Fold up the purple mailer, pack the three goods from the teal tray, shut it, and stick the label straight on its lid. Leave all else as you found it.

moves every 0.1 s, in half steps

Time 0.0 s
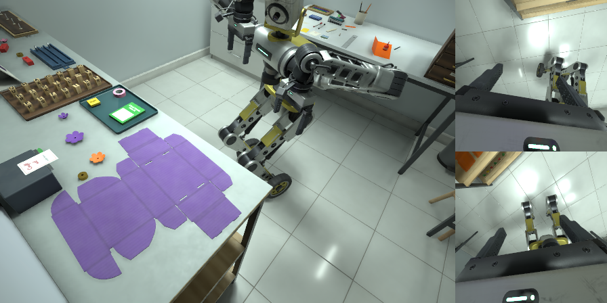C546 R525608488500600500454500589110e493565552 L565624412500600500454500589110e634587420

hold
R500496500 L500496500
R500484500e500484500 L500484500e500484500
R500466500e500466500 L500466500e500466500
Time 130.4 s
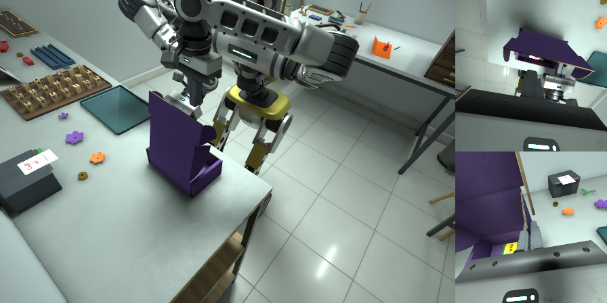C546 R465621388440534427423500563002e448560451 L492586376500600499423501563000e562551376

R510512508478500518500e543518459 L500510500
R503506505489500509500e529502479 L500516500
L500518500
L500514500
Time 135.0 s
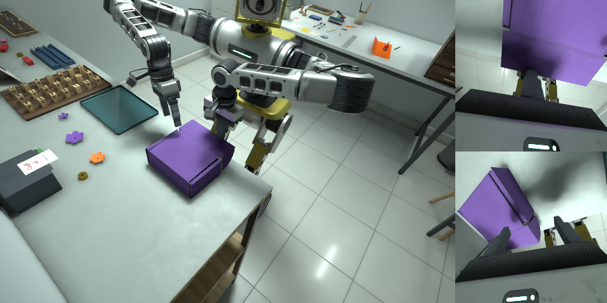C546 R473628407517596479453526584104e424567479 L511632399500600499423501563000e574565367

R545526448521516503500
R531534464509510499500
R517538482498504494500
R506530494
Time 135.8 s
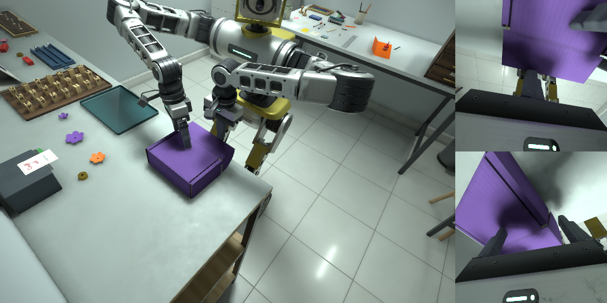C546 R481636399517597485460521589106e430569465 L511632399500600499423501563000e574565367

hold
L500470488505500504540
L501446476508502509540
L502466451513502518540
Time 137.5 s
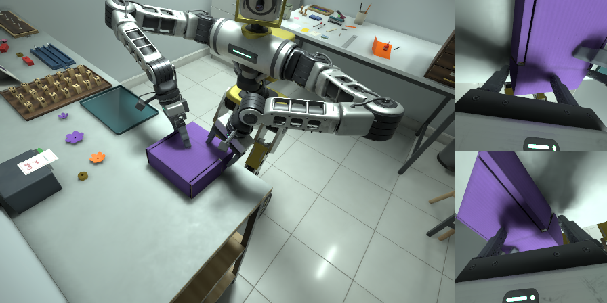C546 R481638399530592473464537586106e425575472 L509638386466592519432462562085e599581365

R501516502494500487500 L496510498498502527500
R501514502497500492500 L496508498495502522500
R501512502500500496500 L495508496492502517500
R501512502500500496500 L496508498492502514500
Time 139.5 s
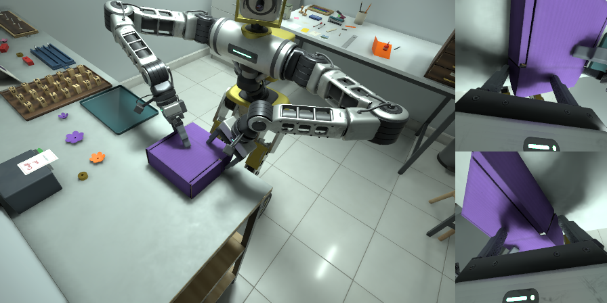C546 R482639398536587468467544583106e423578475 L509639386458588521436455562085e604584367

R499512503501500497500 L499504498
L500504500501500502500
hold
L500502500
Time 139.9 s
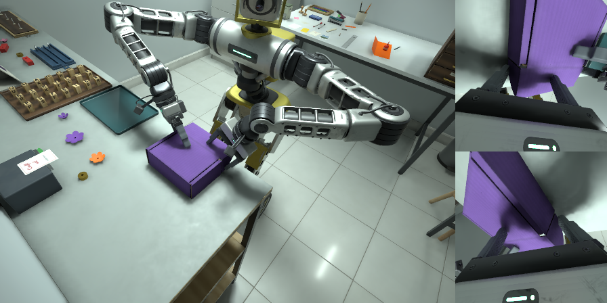C546 R482640398538586466468547582106e422579476 L509640386455587522437452561085e605585367

hold
L499502498500502500500
R499510503503500498500 L497504499497502507500
R499510503501500497500 L496506498495502515500
R499510503 L496506498495502515500
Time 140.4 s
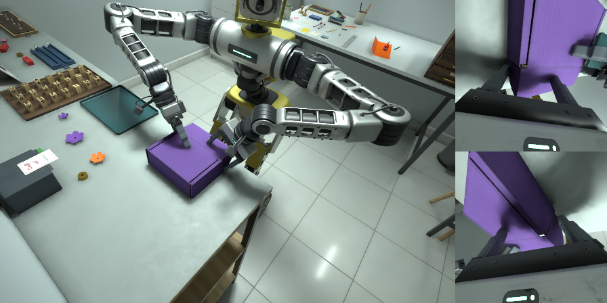C546 R482640398540585465468548582106e422580477 L509640386452585521439451563085e607586368

R499510503503500498500 L496506498495502510500
L499504498494500506500
R499510503 L499504498496500505500
R499510503503500501500 L499504498496500505500
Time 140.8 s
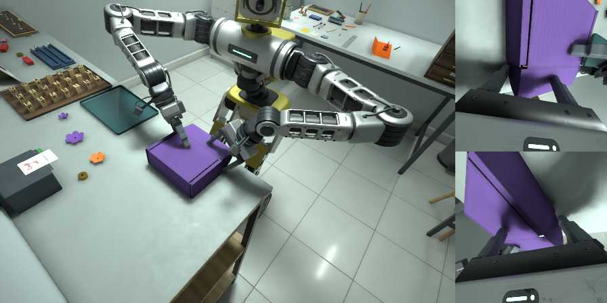C546 R482640398541584464469549581106e421581478 L508640385445582518444448565085e610587369

hold
R499510503 L499506498497500502500
L498506497493500504500e501496502
L498506497488500507500
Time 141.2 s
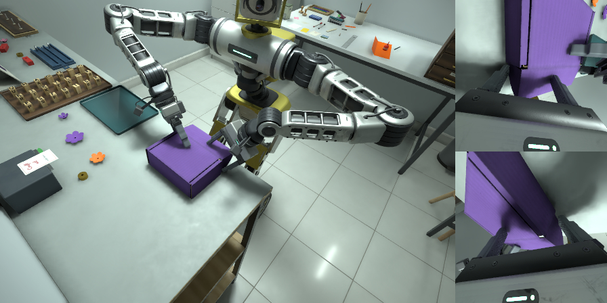C546 R482640398541583464469550581106e421581478 L508641385442580516446448567085e611587369

L497504495486500509500
L498504497490500506500
hold
hold
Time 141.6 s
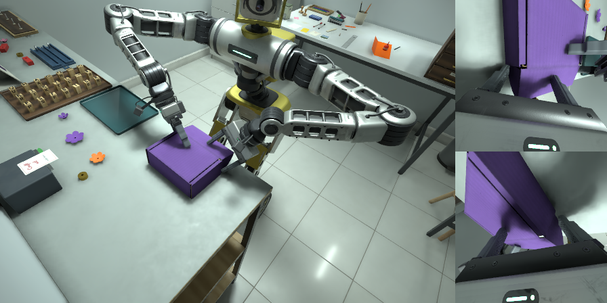C546 R482640398541583464469550581106e421581478 L508641385438578511449450570086e613587370

R499510503507500503500 L499504498492498495500
R498510504508500505500 L501504497490496492500
R498508504513500509500 L507508503502496480500
R496506505516500514500 L511510510515496467500
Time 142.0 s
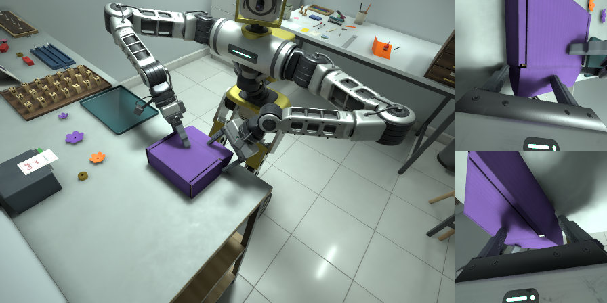C546 R482640398540585465469549581107e422580477 L508641385441580507446454571086e610586369

R496504505518500517500 L516508514511492458500
R496504505520500516500 L517508513500492455500
R498506504515500512500 L514510508496496467500
L507510503497498483500
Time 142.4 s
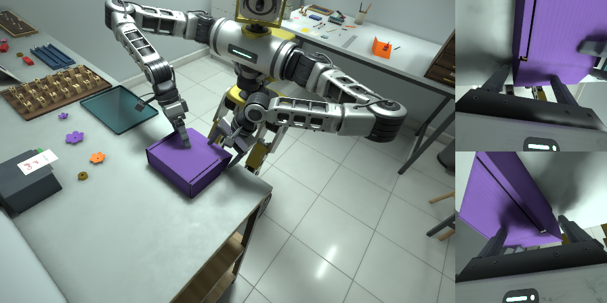C546 R481638399530591473464537586106e425575472 L511641387464593509432467565086e601581366

hold
hold
L506510501493498478500e458476493
L509512504486496464500
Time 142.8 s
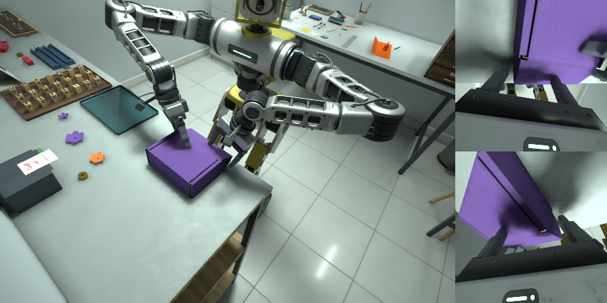C546 R481638399529592473464537586106e425575472 L511641387469595507429472565086e597579365

L504512500482496464500
L501512494482496471500
L496510490487498482500
R499508503 L495512492
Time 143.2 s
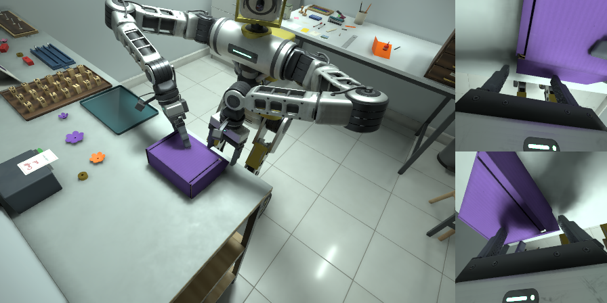C546 R481638399530592473464537586106e425575472 L512642387488599496425493565085e585574364

R499500503 L497512492
R497484499506496501500
R489450483504484507500 L498504497
R478424457501474513500
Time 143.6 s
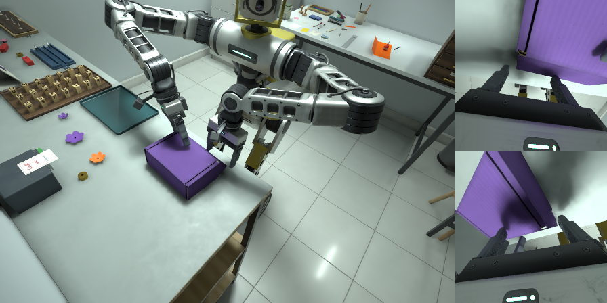C546 R480634397529593476460535585106e426573471 L511643386489599496424494565085e584575364

R469442425502468515500
R463474400504466514500e554500416
R465496396504470510500e562512411
R467500403501474509500
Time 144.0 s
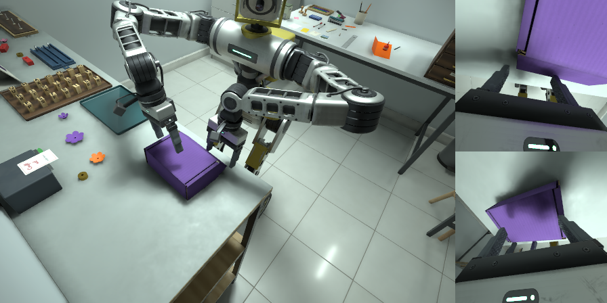C546 R473626379525596484438528573106e436572456 L511643386489599495424495565085e583574364

R471514417501476509500
R478538431500482507500
R485562453500488504500
R492580479500494504500
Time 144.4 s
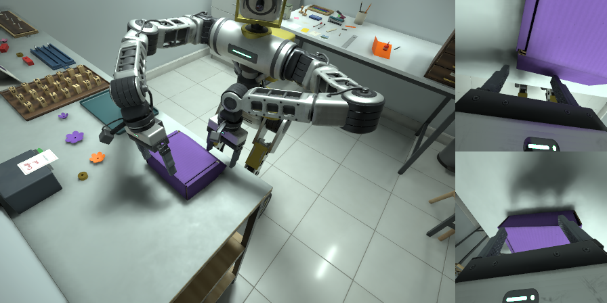C546 R469632364523597489427525564106e450580442 L511643386489599495424495565085e583574364

R501574502
R511546514
R512520516 L498502497
L491506489
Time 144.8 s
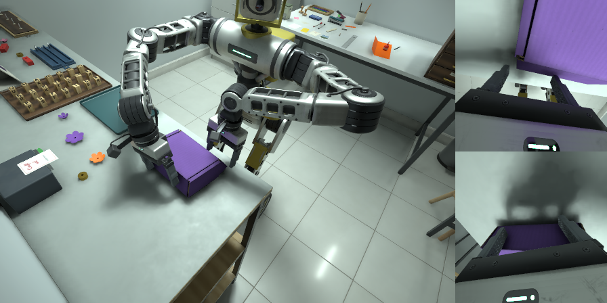C546 R470643366521597488427524564106e448584443 L511643387489599496425495565085e584574364

L485510481
L482510478
L482506478
L482502478
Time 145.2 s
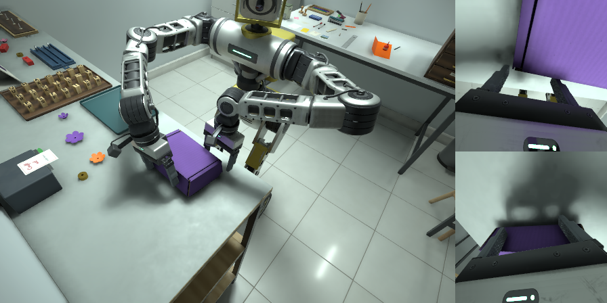C546 R470643366521597488427524564106e447584443 L509645384490599496425495566085e582575364

L484500479
L488500484
L490500488
hold
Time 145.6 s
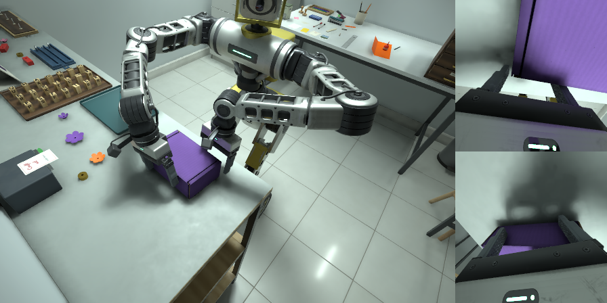C546 R470643365521597488427524564106e447584443 L507645382490599497425495566085e580576364

hold
hold
L497498495
L502498499
R503500501 L506496506
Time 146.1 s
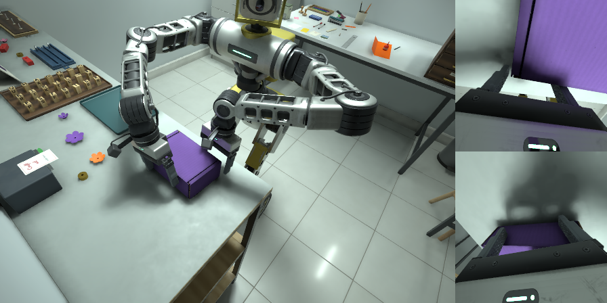C546 R470643366521597488427524564106e447584443 L507645382490599496425495566085e581576364

R496498493 L509498511
R490484488 L514500515
R490466488 L515496516
R490428492497502499500 L509468511e510478505
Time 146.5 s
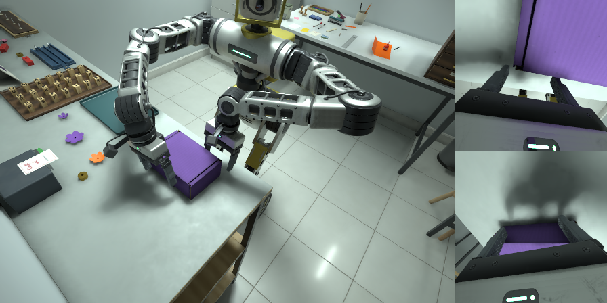C546 R469640364522597489426524564106e450583442 L510644384489599495424495565085e583575364

R488398496494506499500 L502438503
R463394505483522496500 L501424494502498499500
R435410513471538492500 L501426487502496496500
R410434519460550490500e403464609 L499432472502494496500
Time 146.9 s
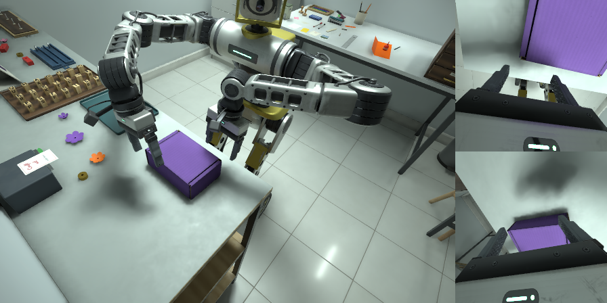C546 R461619364522594474438534571106e442574450 L510630384490599496423495564085e585569366

R402450521455556488500 L499440458503490493500
R401462523454558487500 L502450444505486492500
R397470525454560487500 L501458438504484491500
R396482526455560488500 L502462435504484491500
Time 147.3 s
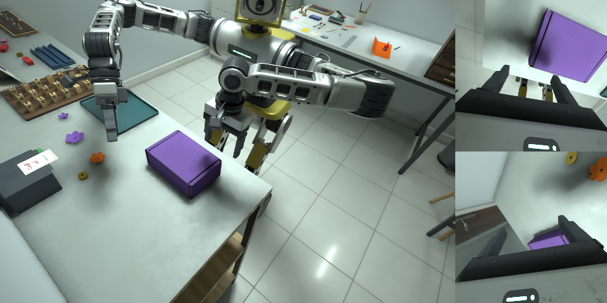C546 R440610369510577437474563573106e425571475 L511619373495600498417497556085e585566367

R396492526455558488500 L502466440504486491500
R400500525458556489500 L502478461503490493500e490488504
R406506527459552488500 L500492486
R409508529459550488500
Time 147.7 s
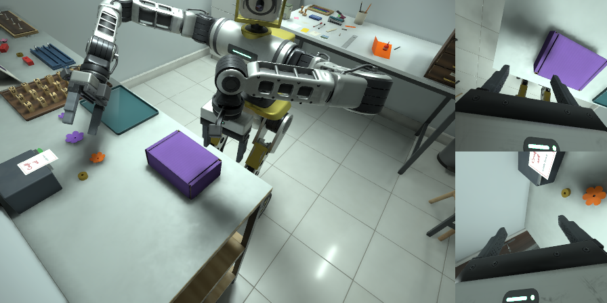C546 R418610374486554417507584554106e419574491 L511614364500600501414500550085e583564367

R408512530460552490500e482582542
R421506524467544493500
R455502514481524496500 L500502500
hold
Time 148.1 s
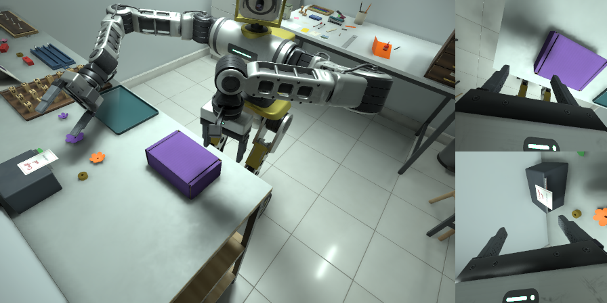C546 R403612379464537414525592529106e416587498 L511614364500600500414500550085e583564367

hold
hold
R495524496494502506460
R493546493490504511460
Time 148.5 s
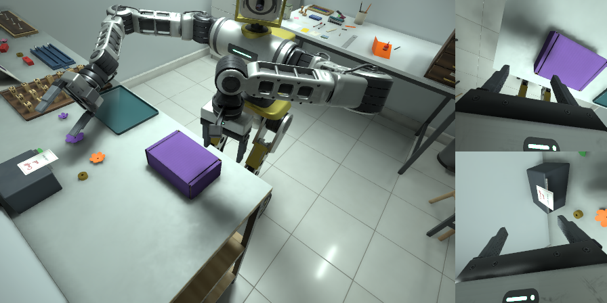C546 R403613379463534414523593527088e416589498 L511614364500600500414500550085e583564367

R497556488489502512460e505586492
R503534482489498509460e515618493
R494526490494500506476e526628496
R487518491494502506500e539624490
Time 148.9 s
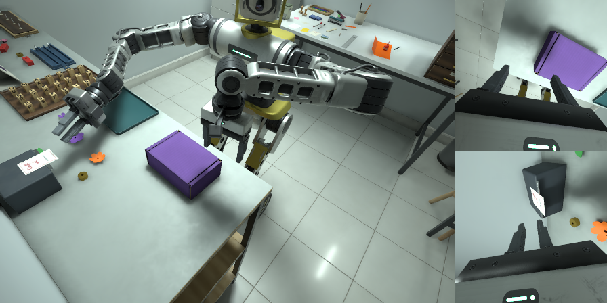C546 R403621376461526412517596521024e419611496 L511614364500600500414500550085e583564367

R486520492493502504500e549618483
R487522494495502503500e557608478
R487520494495502503500e561592476
R486518497496502505500e554570477
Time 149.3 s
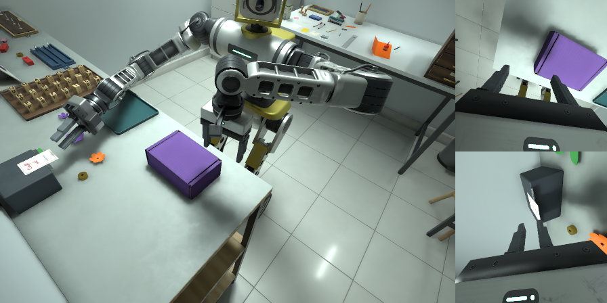C546 R400626374459522411515597517024e430633492 L511614364500600500414500550085e583564367

R490512499e530538488
hold
hold
hold
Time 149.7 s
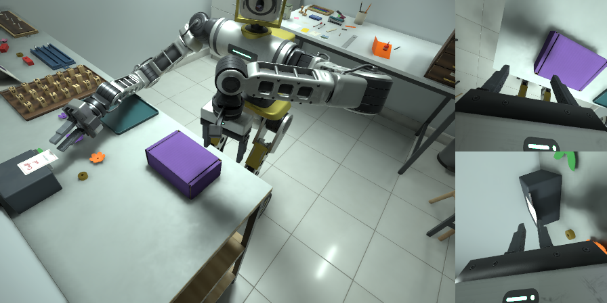C546 R399627374459520411513598516024e434638491 L511614364500600500414500550085e583564367

hold
R495508492495500503500e520520487
R488518484493500504500e537532477
R484524482495500503500e529524475
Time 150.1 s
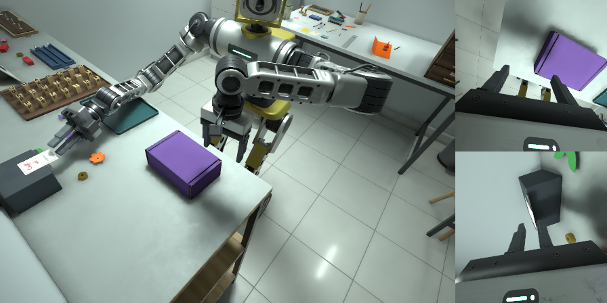C546 R397630372458517411512598513024e438641488 L511614364500600500414500550085e583564367

R482514483495500503500e512506481
R482508483e501496483
R484508482e497490483
R490506488e495492489
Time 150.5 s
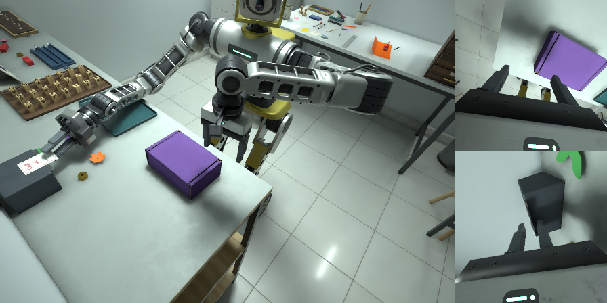C546 R394631369458515410510599512024e439641484 L511614364500600500414500550085e583564367

Re498496497
hold
hold
R500500500500500500476
hold
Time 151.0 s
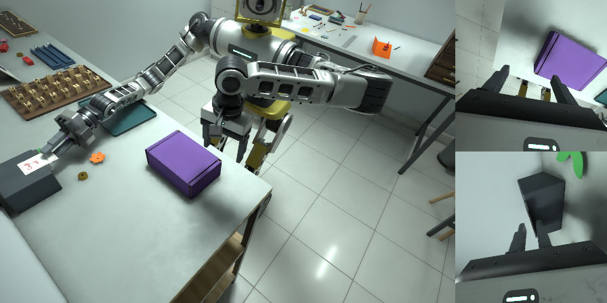C546 R393631368458515410510599511007e439641484 L511614364500600500414500550085e583564367

hold
hold
hold
hold
R501496502
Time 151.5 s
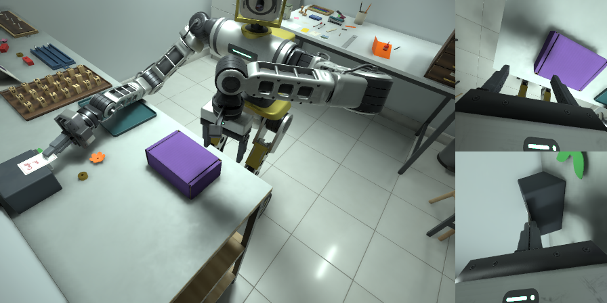C546 R393631368458515410510599511000e439641484 L511614364500600500414500550085e583564367

R501490502
R503480505502500499500
R508468509503500498500
R518462522506502494500
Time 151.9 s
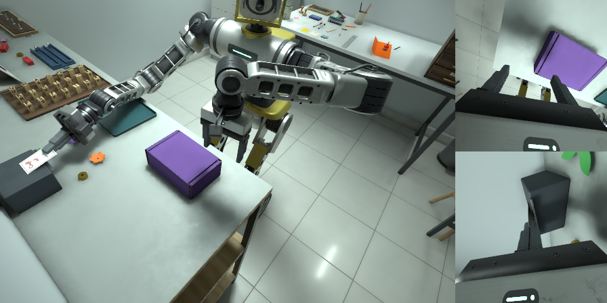C546 R394628369458517411511599513000e438639484 L511614364500600500414500550085e583564367

R527454532509502492500
R535450540511500491500
R532452536509498492500
R521472522506500494500
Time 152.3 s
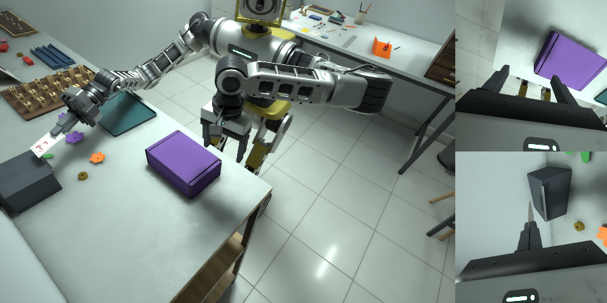C546 R400619376459524412516597519000e434637488 L511614364500600500414500550085e583564367

R507490507
R502500499
hold
hold
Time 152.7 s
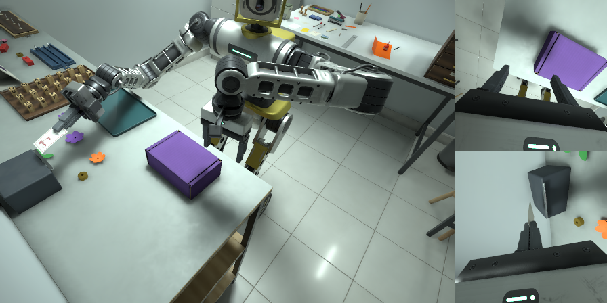C546 R402617378459526413518596520000e434637488 L511614364500600500414500550085e583564367

hold
R544496503503500498500 L489494498500504500460
R587492507504498495500 L479490497500506500460
R602490509504498495500 L477488498500506500460
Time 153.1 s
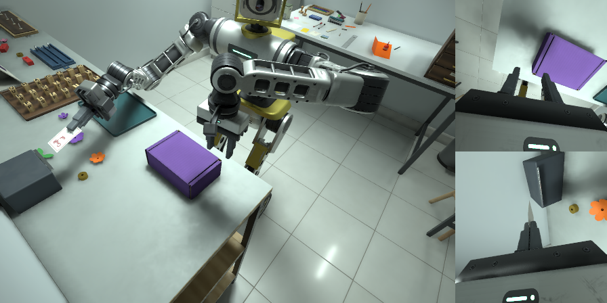C546 R411616378460528413520596522000e436639487 L509613364500600500415500552045e581564367

R597490507504500495500e479476501 L479488497500506500460
R596490506507500496500e433418514 L479488497500506500460
R594494510507500496500e426392506 L478488495500506500488
R595496511506500494500e451406486 L476486496498506501500
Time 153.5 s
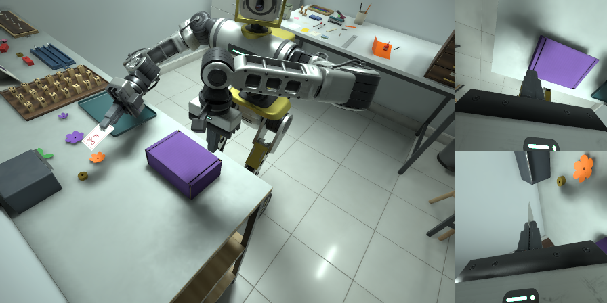C546 R434614381461533414523594526000e427626488 L504610363500600500417500556000e576563368

R601494510506498494500e479434463 L476486496498506501500
R605492509506498494500e499460446 L476486496500506500500
R608492510507498493500e514476432 L476488496500508500500
R608492510508500495500e525482420 L476488496500508500500
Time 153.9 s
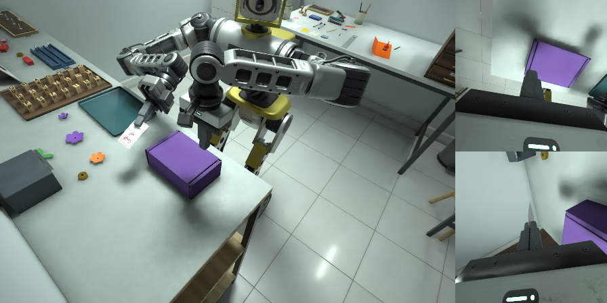C546 R453612383463538415526592530000e426616477 L499608362500600500420500560000e571562369

R610490509507500496500e530478417 L475486494500506500500
R610494509504498495500e533458418 L473488498500506500500
R607502508504498495500e532440420 L467496504500506500500
R588522508502500499500e532444435 L456512516498506501500
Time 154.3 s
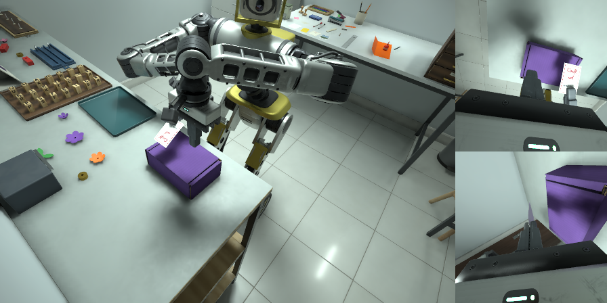C546 R479612385465542416529590533000e433608460 L492606362500600500423500564000e564561370

R557554504498500504500e518446460 L443538534
R524560501494500506500e504446481 L447544540500502500500
R506536501e502466492 L471528525
Re497486499
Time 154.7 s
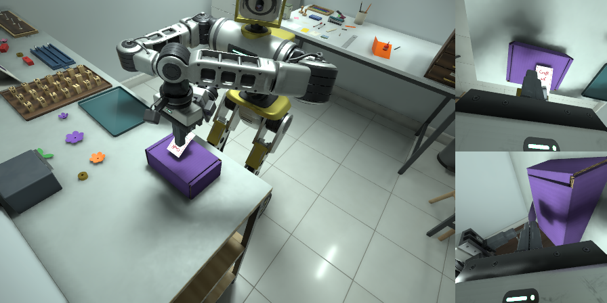C546 R484621386463539415526592530000e435598454 L484612368500600500424500565000e555563372

hold
hold
hold
R490510492e496496505 L490512506
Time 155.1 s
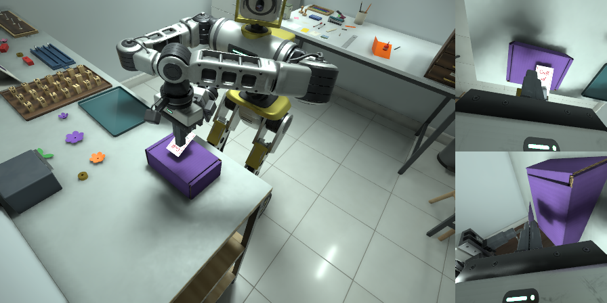C546 R484621386464539415526591531000e435598454 L484612368500600500424500565000e556563372

R483520487500502500500e498490504 L479526516
R485524491e498482501 L473538524
R495522496e502480496 L473544529
R503520501e506484494 L476548529
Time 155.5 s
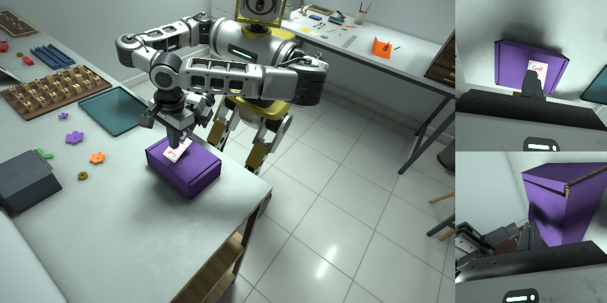C546 R482626384463539416527591531000e435595454 L478621373500600500424500565000e551566372

R503520505e507486493 L478548526
R503518505e506482491 L486546516
R505514504e506484491 L496542505
R504508502e506488494 L501532502
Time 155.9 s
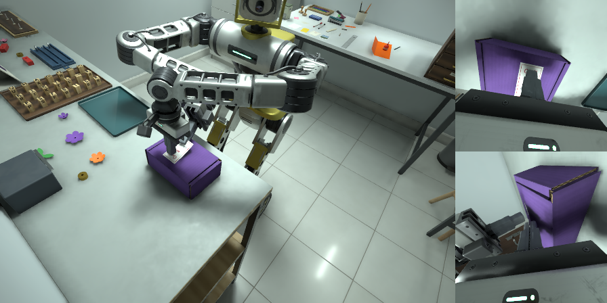C546 R483629385463539416527591531000e436591453 L476630376500600500424500565000e548570372

Re502488496 L500522500
R500502500 L500522500
L500518500
L500512500
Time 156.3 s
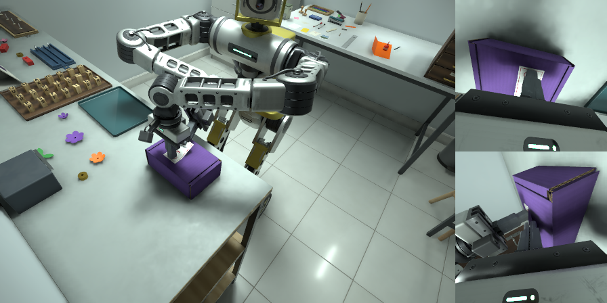C546 R483630385463539416527591531000e436590452 L476634376500600500424500565000e547572372

hold
hold
R500500500499500498512
hold
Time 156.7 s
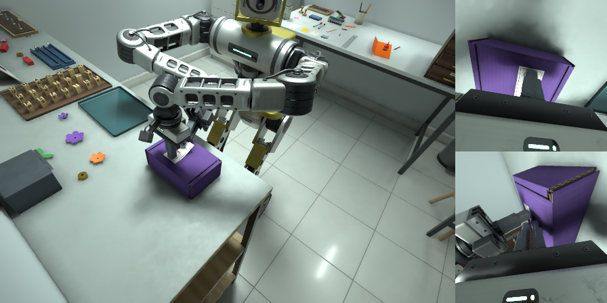C546 R483630385463539416527591530012e436590452 L476634376500600500424500565000e547572372

hold
R502498503e505488497
R505494511e508480495
R511488524e508474495
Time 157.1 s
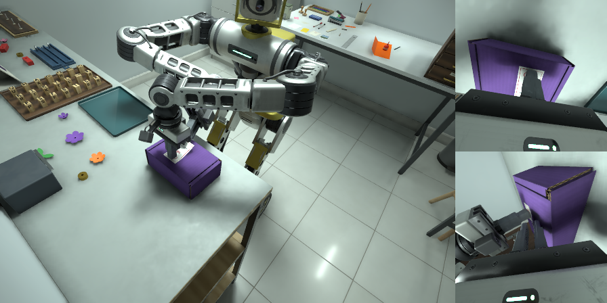C546 R484629387463539416527591530012e437588452 L476634376500600500424500565000e548572372

R513484532e510464494
R492488540501502502500e505444504 L500498500
R457496551502506503500e487432527 L500490500
R426496556502508503500e463448557 L508486509
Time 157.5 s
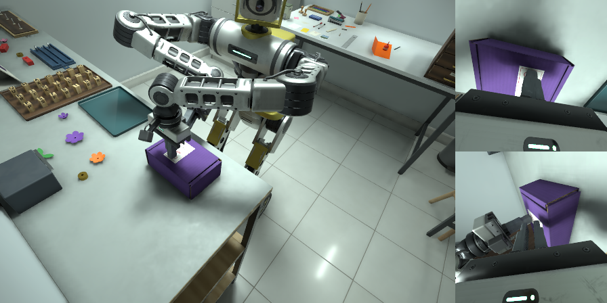C546 R479627396461539417526592530012e437577454 L476633376500600500424500565000e548572372

R419496556504508502500e450470574 L522490524
R416494551507508500500e446476591 L524504527
R412492541512510497500 L515514516
R409490529517512494500e453486610 L504516507
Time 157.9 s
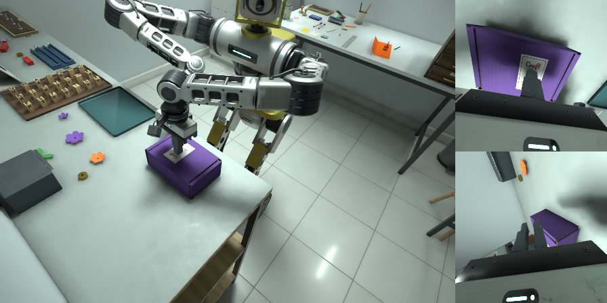C546 R463625405456543421528590533012e426571472 L480633381500600500424500565000e551571371

R408486523522512491500
R407484518524512489500 L501498502
R406484517524512489500 L501490502
R432488512516510492500 L510486512
